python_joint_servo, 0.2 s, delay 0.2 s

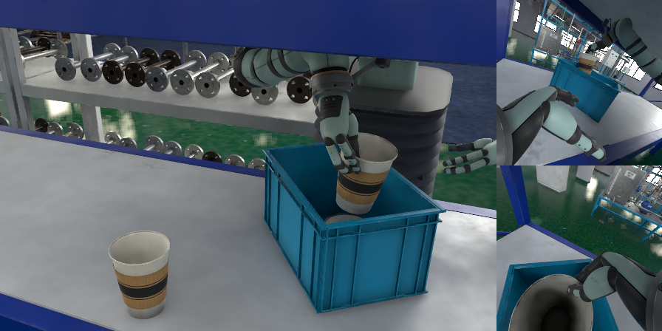R joints 69 13 -31 76 66 -103 93, 611 38 871, -18 37 -91, 97 -7 -22, 0, tips 14 30 104, 16 40 105, 4 40 102. L joints -13 72 -31 127 9 16 96, 290 180 782, -5 -94 -33, -100 5 0, 81, tips 13 10 103, 18 -89 104, 3 -89 105. Torso joints 181. Camera 1311 151 1187, -84 -35 -41, -38 92 0
right.servo_j([1.209, 0.233, -0.538, 1.329, 1.146, -1.791, 1.629])
right.gripper.move(0.000)
right.move_thumb(0.014, 0.030, 0.104)
right.move_index(0.016, 0.040, 0.105)
right.move_middle(0.004, 0.040, 0.102)
left.servo_j([-0.227, 1.251, -0.541, 2.218, 0.152, 0.287, 1.680])
left.gripper.move(0.081)
left.move_thumb(0.013, 0.010, 0.103)
left.move_index(0.018, -0.089, 0.104)
left.move_middle(0.003, -0.089, 0.105)
torso.move(0.181)

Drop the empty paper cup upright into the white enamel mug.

right.servo_j([1.199, 0.239, -0.502, 1.225, 1.248, -1.631, 1.263])
right.move_thumb(0.019, 0.048, 0.097)
right.move_index(0.016, 0.030, 0.100)
right.move_middle(0.004, 0.037, 0.100)
